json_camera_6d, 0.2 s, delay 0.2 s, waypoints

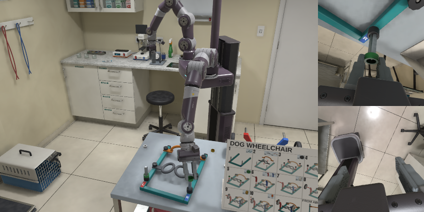R -51 -364 2015, 3 90 44, -22 -43 88, 94. L 140 315 1134, 9 99 -6, 99 -8 9, 26. Base. Camera 898, -2 -90 -44
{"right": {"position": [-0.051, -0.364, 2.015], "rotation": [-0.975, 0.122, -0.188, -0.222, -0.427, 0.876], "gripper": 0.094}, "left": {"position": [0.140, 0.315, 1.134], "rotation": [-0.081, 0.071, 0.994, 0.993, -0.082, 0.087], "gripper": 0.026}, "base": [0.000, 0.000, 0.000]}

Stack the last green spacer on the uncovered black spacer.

{"right": {"position": [-0.051, -0.364, 2.015], "rotation": [-0.975, 0.121, -0.188, -0.222, -0.426, 0.877], "gripper": 0.094}, "left": {"position": [0.141, 0.315, 1.135], "rotation": [-0.081, 0.071, 0.994, 0.993, -0.082, 0.087], "gripper": 0.000}, "base": [0.000, 0.000, -0.001]}
